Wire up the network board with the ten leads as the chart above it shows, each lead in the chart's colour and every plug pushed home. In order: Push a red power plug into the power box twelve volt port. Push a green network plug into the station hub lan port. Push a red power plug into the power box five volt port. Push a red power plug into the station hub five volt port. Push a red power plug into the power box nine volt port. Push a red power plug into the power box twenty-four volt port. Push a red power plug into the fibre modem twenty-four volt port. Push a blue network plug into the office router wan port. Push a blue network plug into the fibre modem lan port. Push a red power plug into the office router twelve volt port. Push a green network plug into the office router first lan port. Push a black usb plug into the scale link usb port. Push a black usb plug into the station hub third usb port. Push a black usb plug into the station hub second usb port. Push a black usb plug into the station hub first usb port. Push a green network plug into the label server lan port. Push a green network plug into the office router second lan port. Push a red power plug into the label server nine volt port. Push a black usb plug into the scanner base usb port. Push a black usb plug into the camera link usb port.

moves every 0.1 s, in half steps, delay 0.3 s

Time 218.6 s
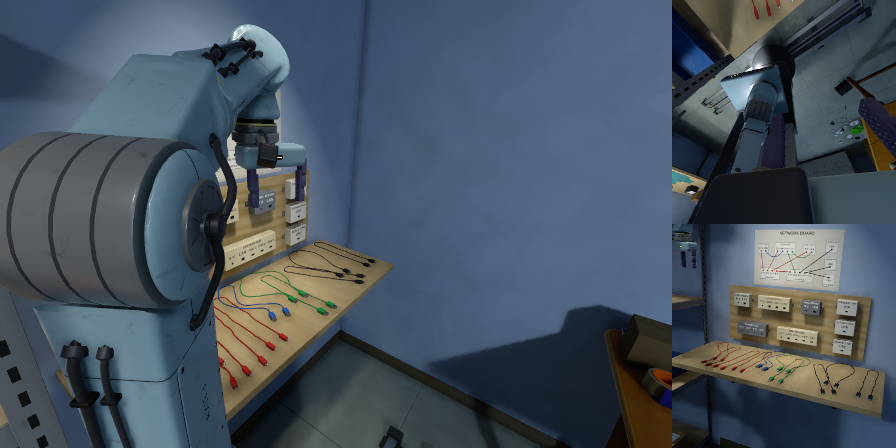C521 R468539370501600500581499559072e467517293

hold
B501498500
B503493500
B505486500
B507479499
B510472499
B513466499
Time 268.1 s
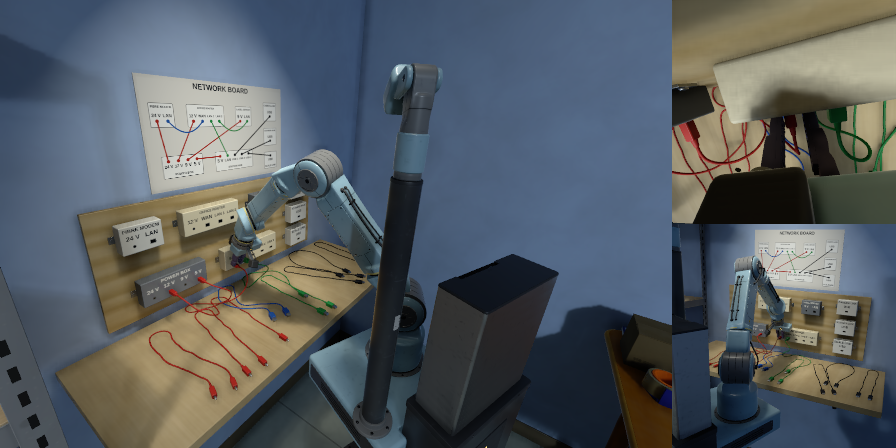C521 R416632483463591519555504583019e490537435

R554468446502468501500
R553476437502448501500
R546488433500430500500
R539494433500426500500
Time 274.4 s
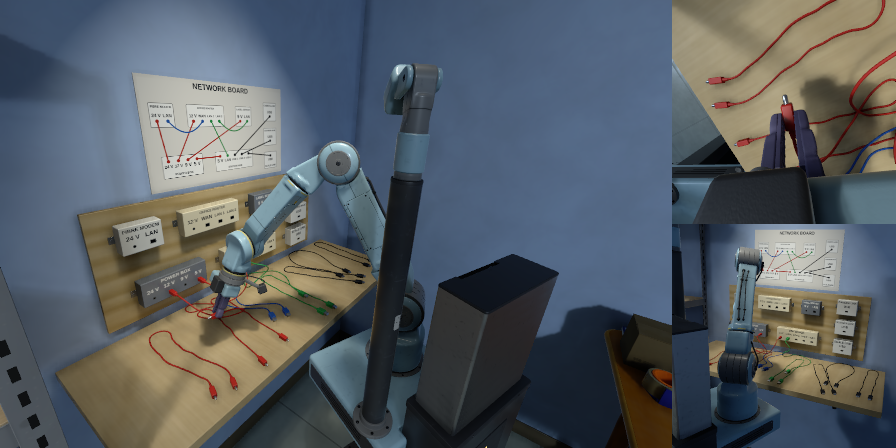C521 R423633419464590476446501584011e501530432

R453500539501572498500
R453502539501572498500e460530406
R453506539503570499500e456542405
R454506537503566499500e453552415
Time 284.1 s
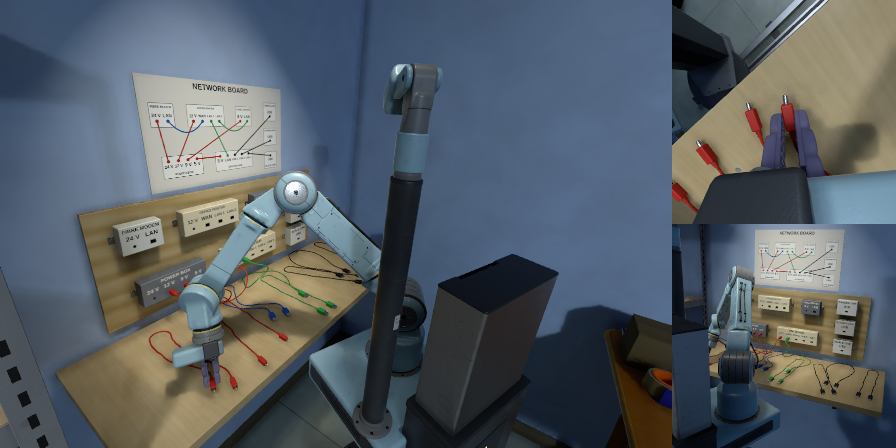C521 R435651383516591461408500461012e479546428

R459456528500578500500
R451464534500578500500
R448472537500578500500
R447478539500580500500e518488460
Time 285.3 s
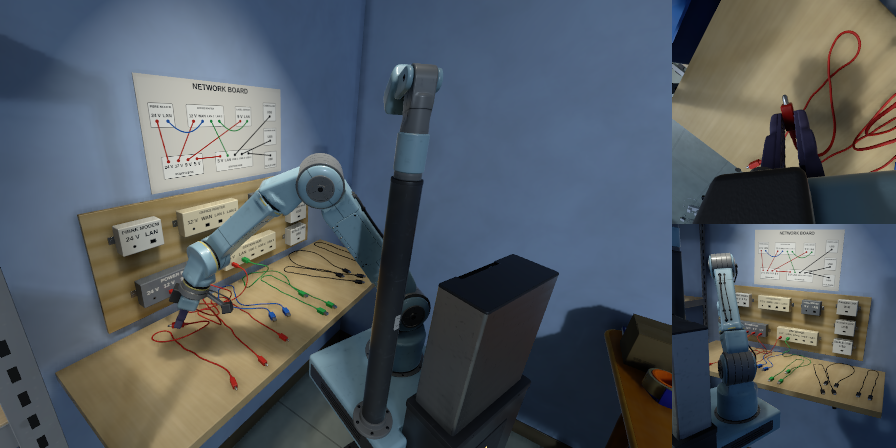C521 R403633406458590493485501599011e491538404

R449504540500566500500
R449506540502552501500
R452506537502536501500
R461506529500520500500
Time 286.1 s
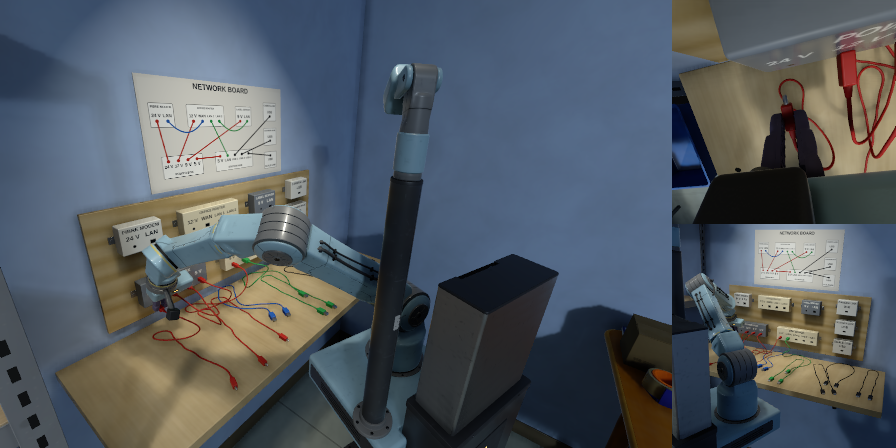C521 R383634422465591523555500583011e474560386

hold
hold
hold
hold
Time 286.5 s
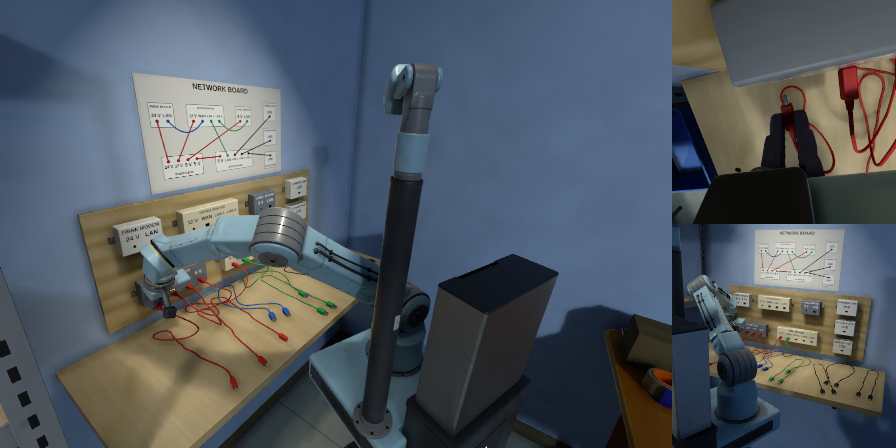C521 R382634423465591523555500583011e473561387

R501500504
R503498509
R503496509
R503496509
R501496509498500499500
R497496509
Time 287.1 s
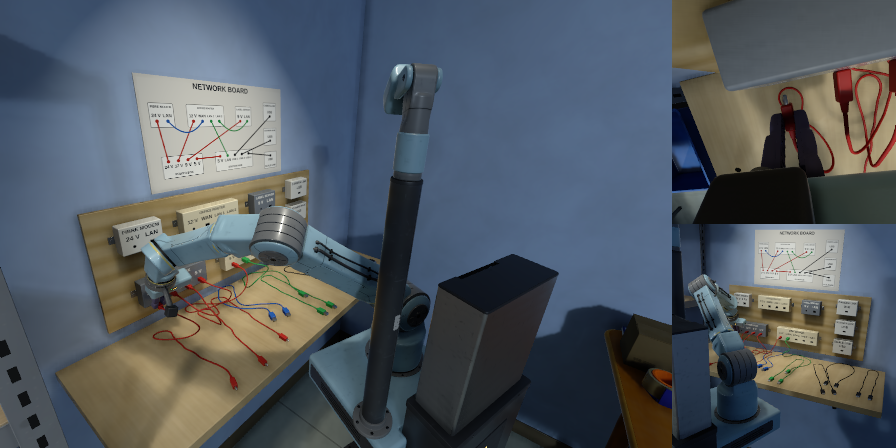C521 R382634424465591523555500583011e473560388

R493498508
R493500508
R494500506
R492500506
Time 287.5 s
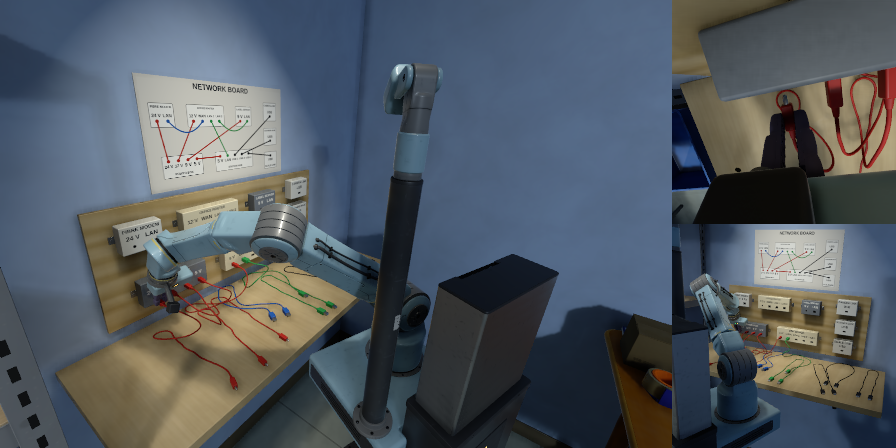C521 R382633426465591522555501583011e473560390

R492500504
R491500509
R491500509
R488500511
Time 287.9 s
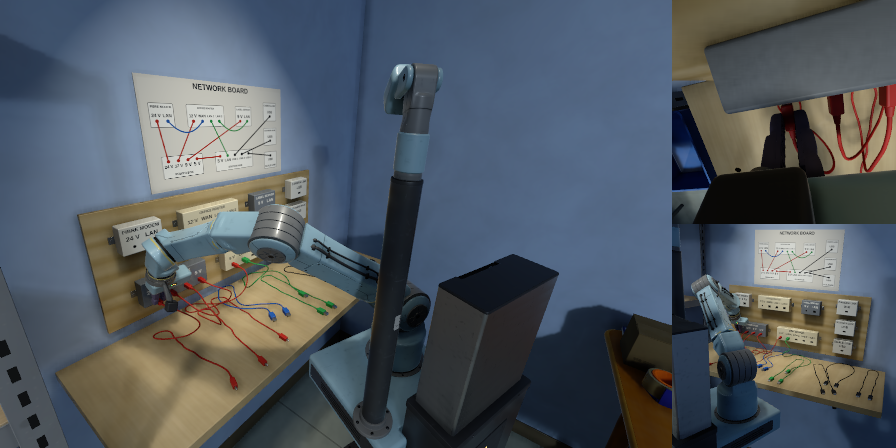C521 R380633427465591522555501583011e472561391

R488500511
R485500512
R482500515
R483500513
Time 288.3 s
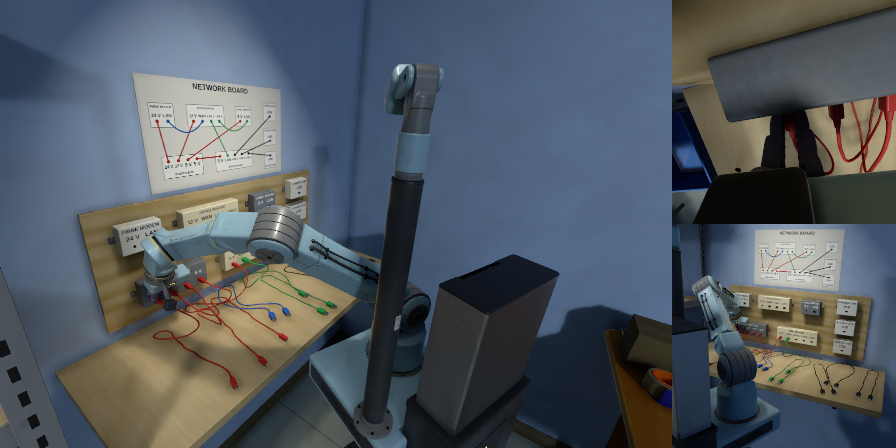C521 R379633428466592522556501583011e471562392

R491500509
R494502506
R499502504
R501500503
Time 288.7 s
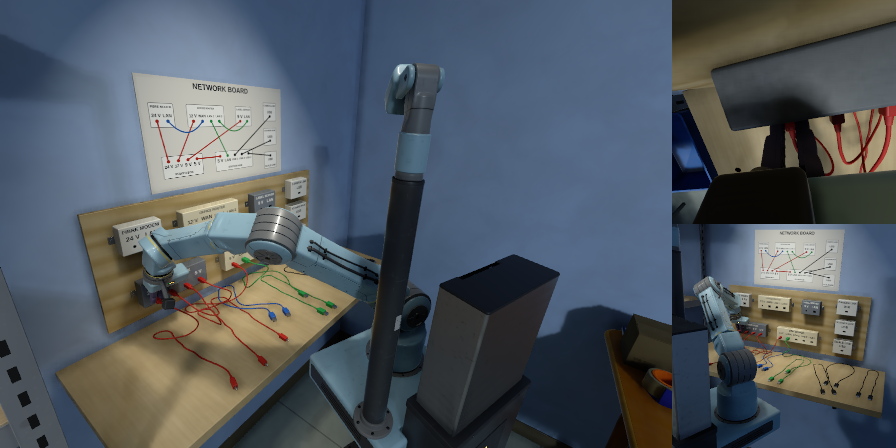C521 R379633428466592521556501583011e470562393

hold
R501500503
hold
hold
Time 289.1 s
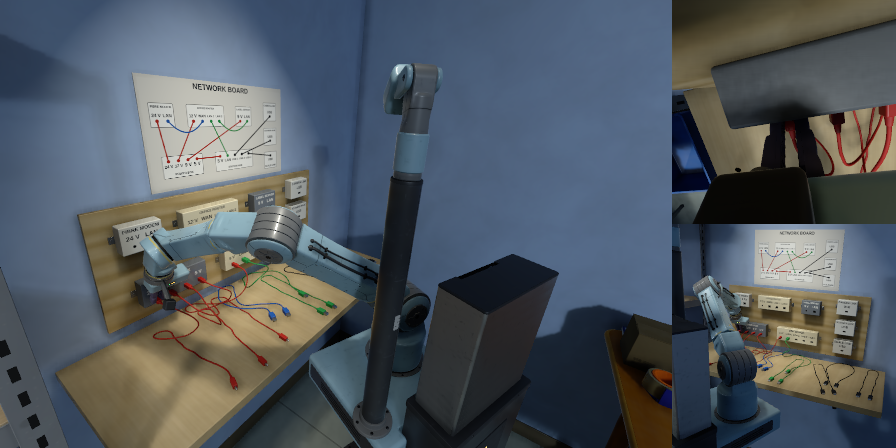C521 R379633428465591522555501583011e471562392

R501500503500502500510
R501500503500502500508
hold
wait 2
R500500500
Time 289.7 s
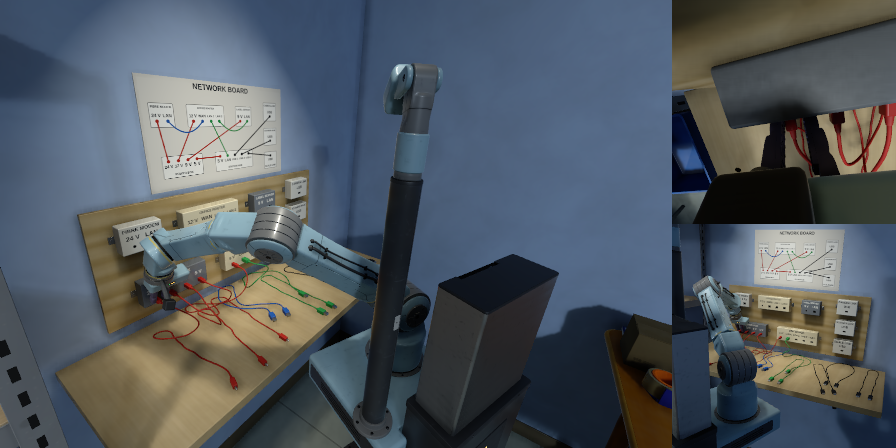C521 R379633428465591522556501583019e471562392

R503496497
R509488492
R527478482500492500500
R549470466500480500500
R561470455502462501500e565428501
R561478455502440501500e564424530
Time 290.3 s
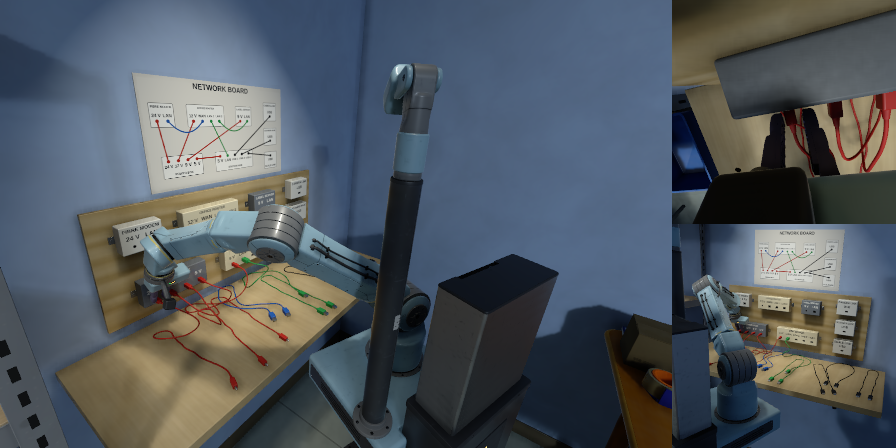C521 R381631426464591521554501584019e474558391

R561488457500426500500
R559492461500424500500
R561496457500424500500
R561500457500424500500
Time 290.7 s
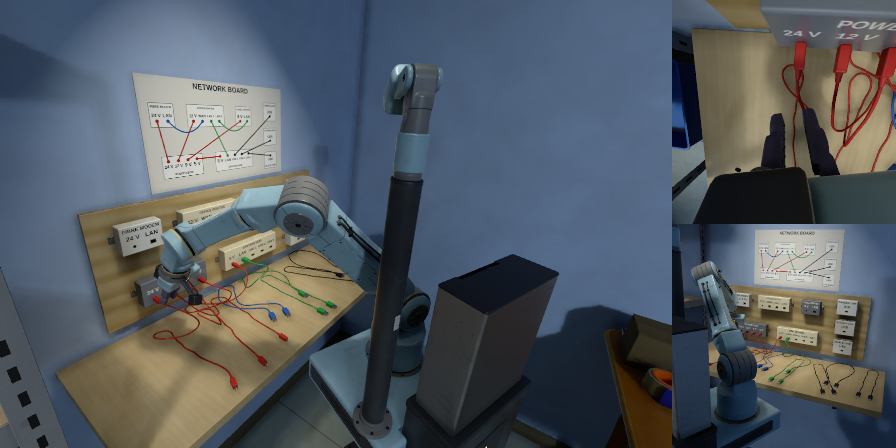C521 R395626417458591506516501599019e487542397

R562504460500424500500
R564506460500422500500
R566510461500422500500e516486546
R565514465500424500500e509494535
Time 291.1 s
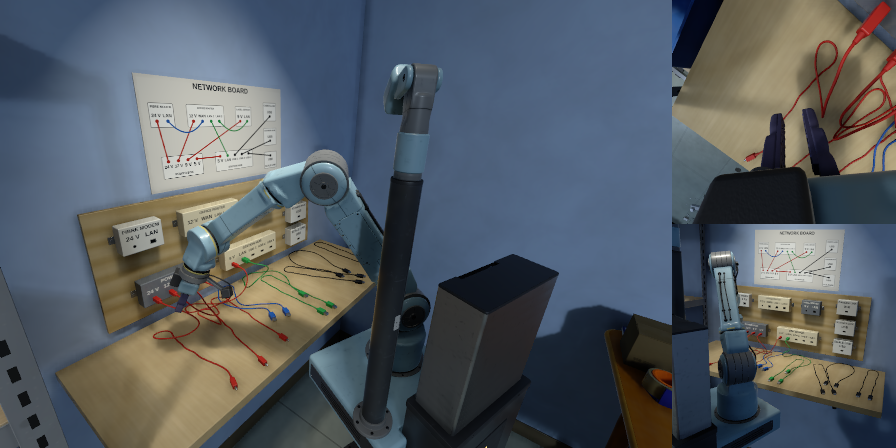C521 R408626408462591482459500591019e496533413

R565518465498424499500
R564520466498424499500
R563524468500424500500
R563530470501424498500
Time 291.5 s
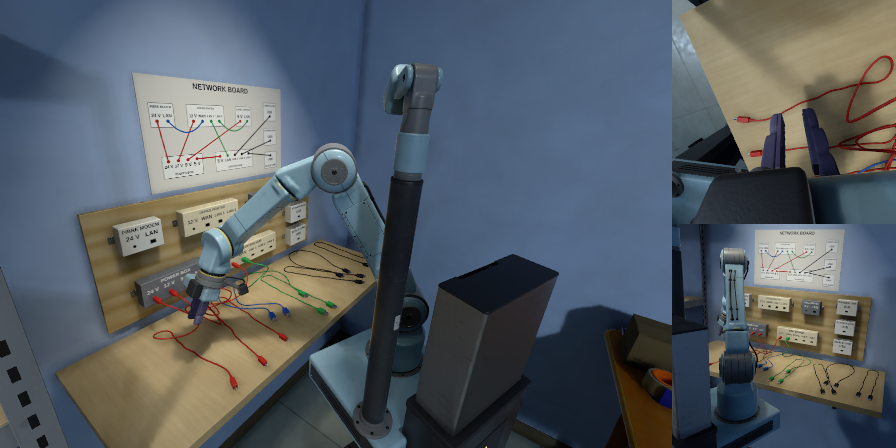C521 R423628399478591464415500553019e499531422

R559536475501424498500
R554540478498424499500e470520509
R548546482498428499500e463524503
R539550485501436498500
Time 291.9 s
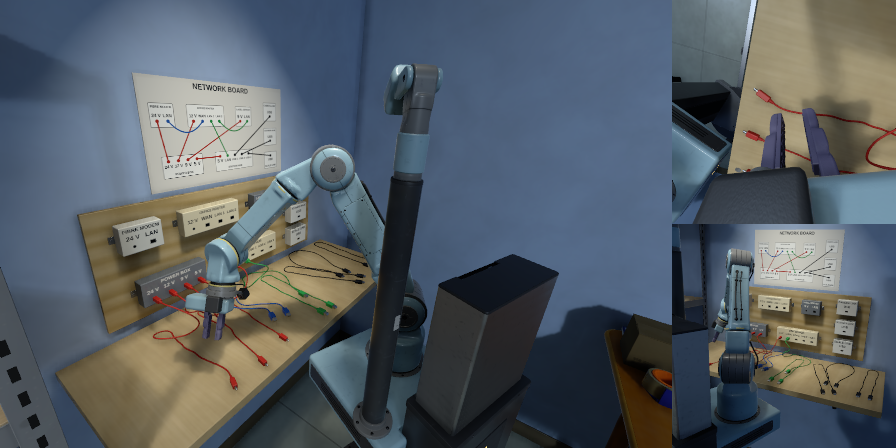C521 R437634393501591458400500496019e496533426

R528548491501450498500
R516542495500466500500
R507532498500482500500
R503520499500492500500
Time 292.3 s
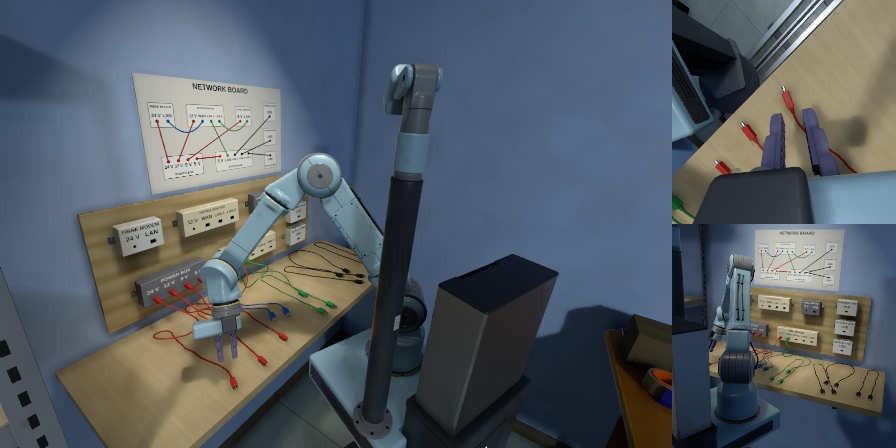C521 R445645389521591464413500450019e488538427

R500510500
hold
hold
hold
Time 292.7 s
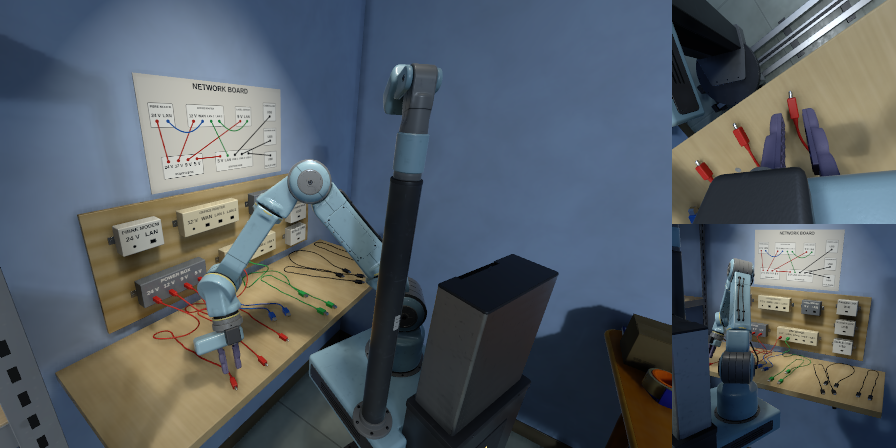C521 R446650389524591466418500443019e484541427

R500504500
R500512500
R500526500
R498534499
R498534499
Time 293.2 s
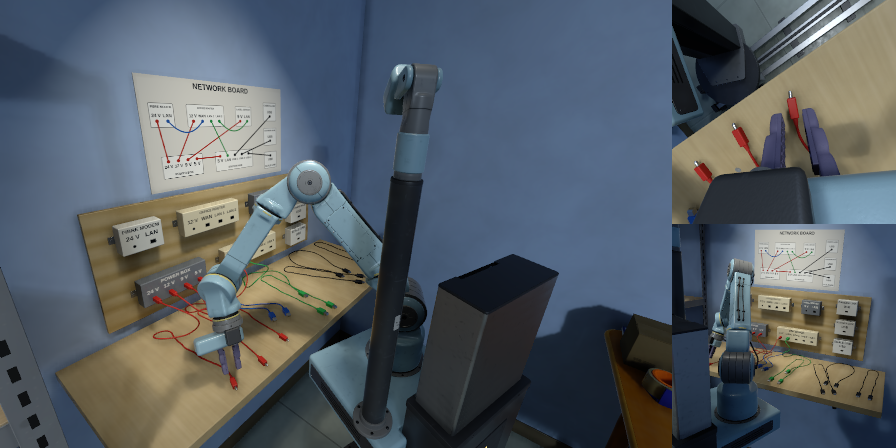C521 R446651389524591466418500443019e483542427

R500528500
R502518501
R500510500500500500481
hold
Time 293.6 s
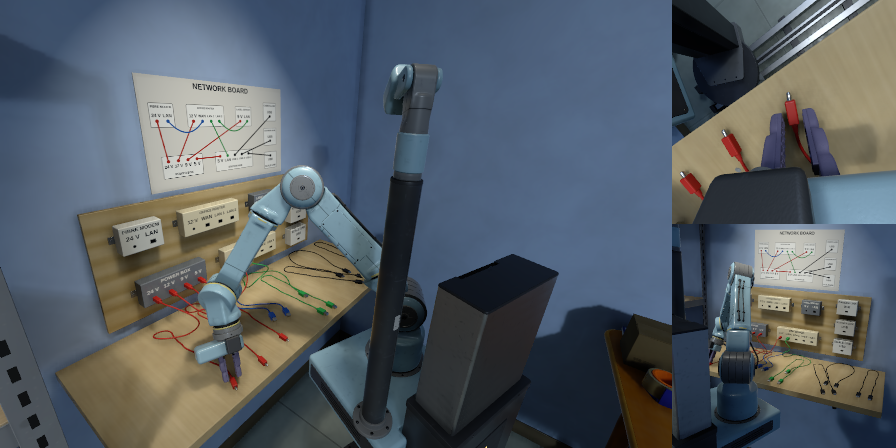C521 R446658389524591466418500443019e479546428

hold
hold
hold
hold
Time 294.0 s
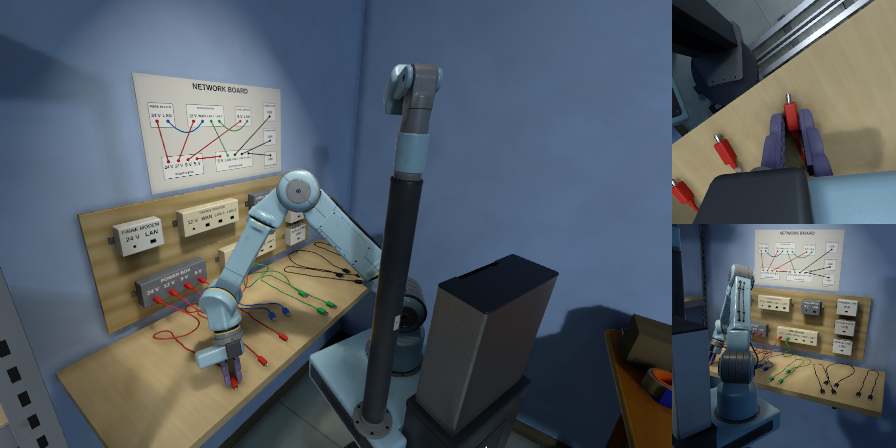C521 R446660389524591465418500443012e478547428

hold
hold
R500488500500502500500
R497474501500508500500
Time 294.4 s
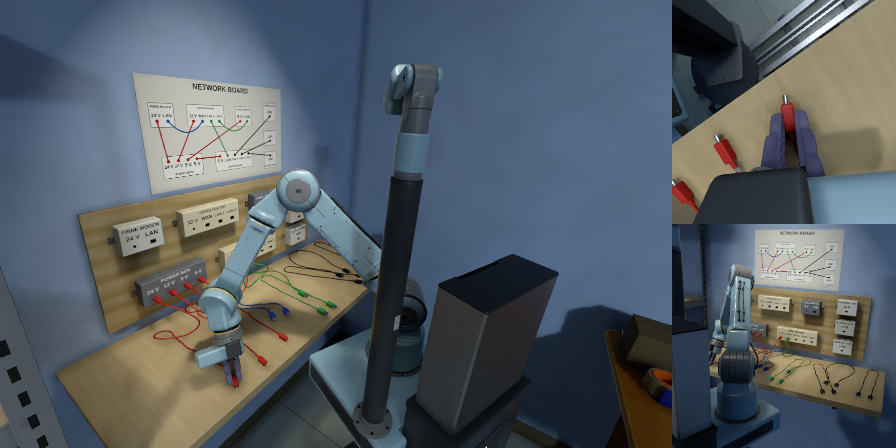C521 R446660389524591466418500443011e478547428

R492452499500526500500
R485434499500546500500e551454494
R476422503500560500500e563448489
R470420503500566500500e564452485
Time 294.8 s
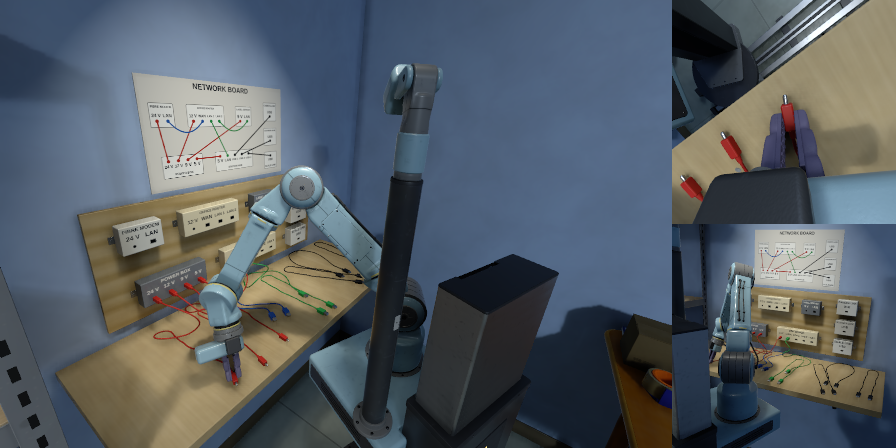C521 R445654389521591463413500451011e482543428

R463422504500570500500e563458483
R460426508500572500500e558464479
R454428510500572500500
R451428513500570500500
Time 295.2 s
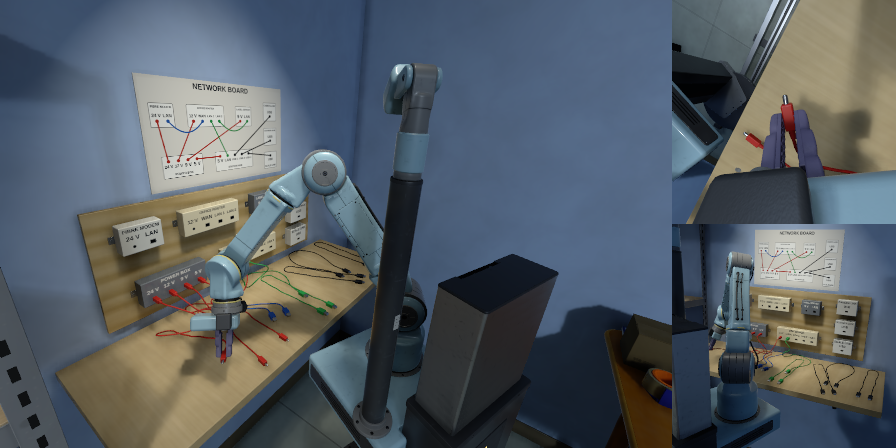C521 R439636390501591458400500498011e496532425

R449430515500570500500
R446434516500572500500
R443436519500572500500
R440440522500572500500
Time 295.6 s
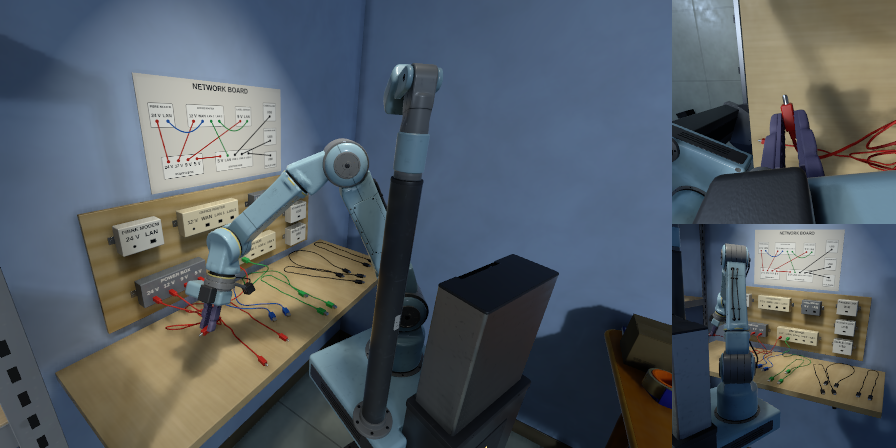C521 R428620393479591463414500551011e506527420

R437444525500572500500
R436446527500572500500e491510453
R435450531500574500500
R433456530500572500500
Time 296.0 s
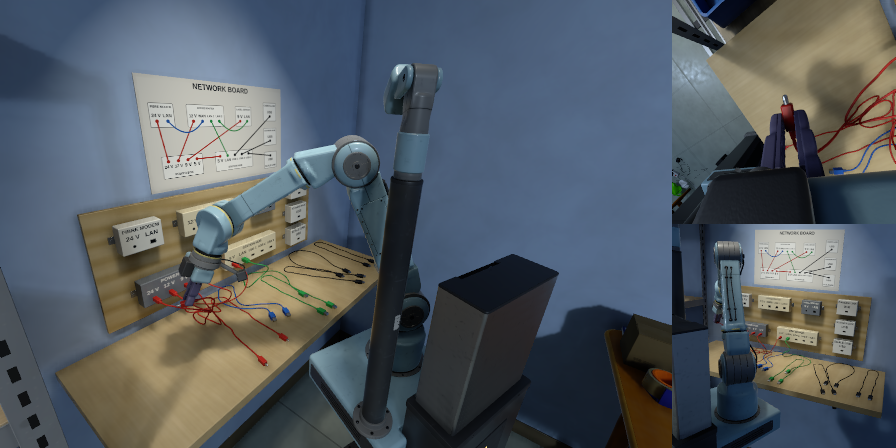C521 R415607397463591480453500588011e509526413

R431462536501572498500
R430468538501572498500
R432474539500568500500
R434482539500560500500
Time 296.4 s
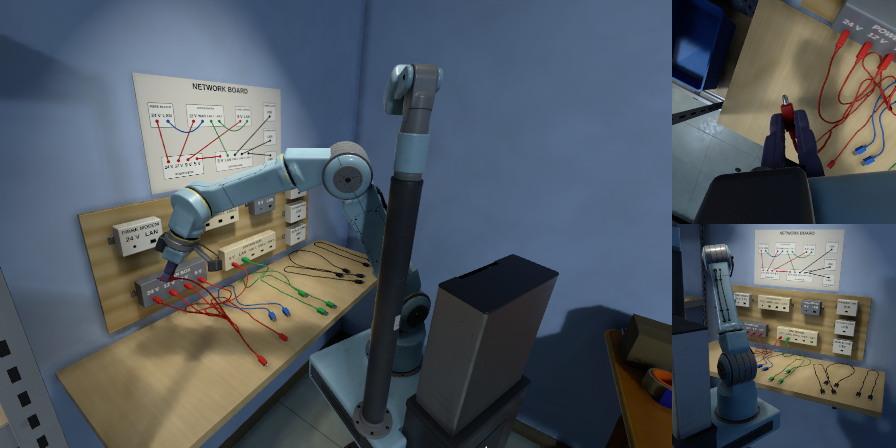C521 R401596405458591502506500600011e502531402

R439488539500546500500
R444494536502530501500
R456498530500516500500
R468502521
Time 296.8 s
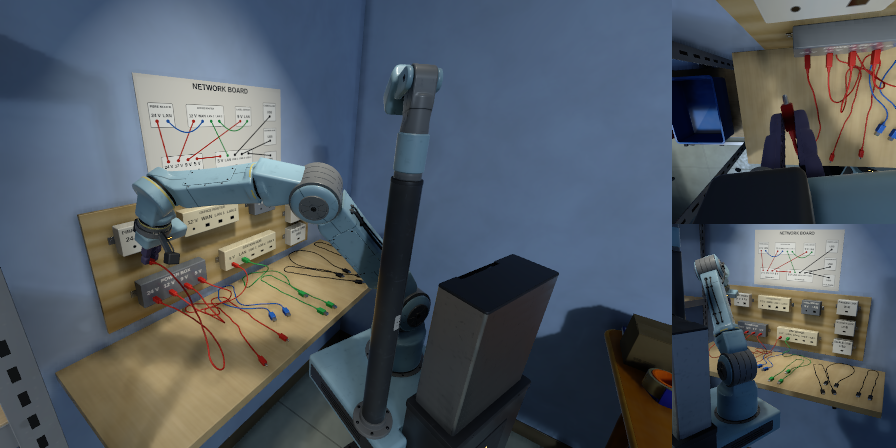C521 R386592413463591521549500587011e487543396

R481502513
R492500506
hold
hold
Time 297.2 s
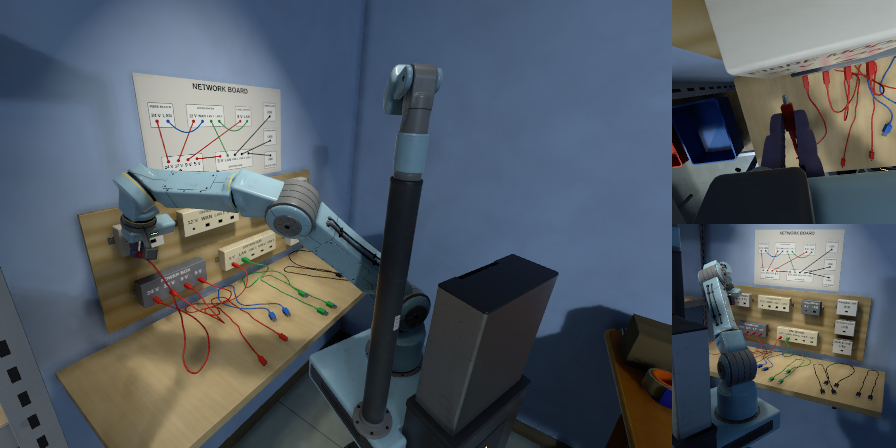C521 R379592418465591523555500583011e478550399

hold
hold
hold
hold
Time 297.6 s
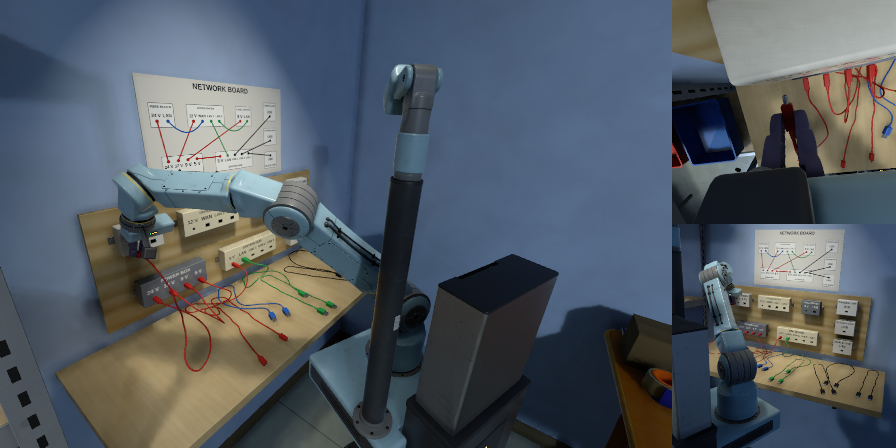C521 R378592418465591523555500583011e478550399

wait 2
R499500502
R501498504502502501500
R502496507
R503496509
